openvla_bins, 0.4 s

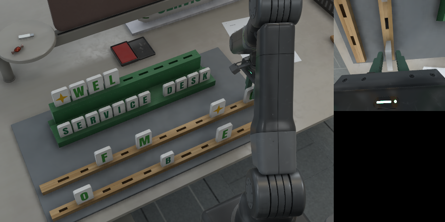R 288 -67 1520, -1 62 78, -46 -70 55, 30. Base. Camera 1223, 0 -62 -78

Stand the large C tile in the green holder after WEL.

128 124 124 128 128 128 0 128 128 128
